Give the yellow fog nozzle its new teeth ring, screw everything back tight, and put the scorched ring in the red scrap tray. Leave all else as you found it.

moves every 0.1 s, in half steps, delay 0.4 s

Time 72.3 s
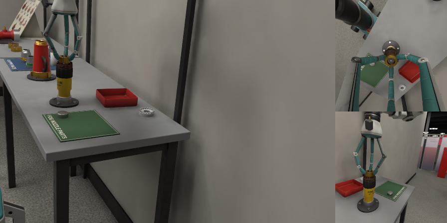C519 R416562550500600500566500575034t500477699i520511699m480512699e457467474

R497496500500484500500
hold
Ri483491494m518488493
hold
R499488502
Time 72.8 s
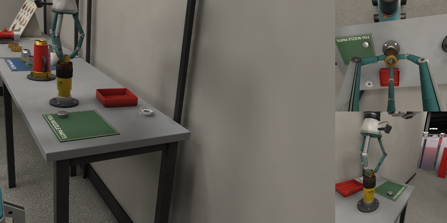C519 R415561550500600500506500600034t500477699i520511699m480512699e457465475

R499474502
R501456498
R506440492
R521442478500508500500
R542456462500520500500
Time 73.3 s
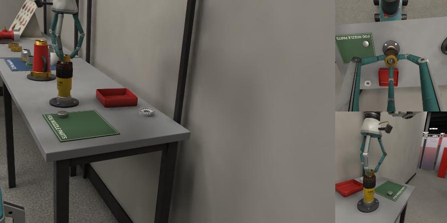C519 R416561550500600500504500600034t500477699i520511699m480512699e457464475

R563478443500544500500
R579496428500566500500e499490392
R583524426500584500500
R575558432500592500500
R562594445498596499500
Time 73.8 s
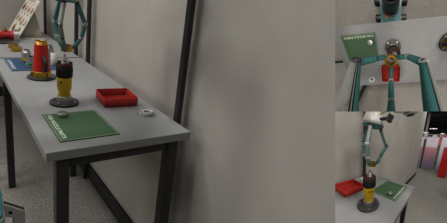C519 R419551547500600500508500600034t500476699i520511699m480512699e458459469

R549622457498596499500
R537634466498596499500
R528634473500594500500
R520622480501594498500
R513610485500594497500
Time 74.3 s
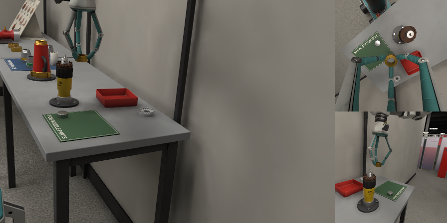C519 R435558533500600501561500579034t500476699i520511699m480512699e457462450

R508592491500592497500
R504578495501588498500e486548501
R501560498501568498500
R498544499
R497528500
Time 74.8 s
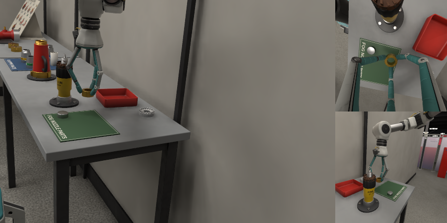C519 R442586527500600500598500522034t500476699i520511699m480512699e454477447

R497514500500504500500t500513497i484490495m519490494
hold
hold
Rt500512497i484491495m518489494
Rt500506499i492495498m508495498
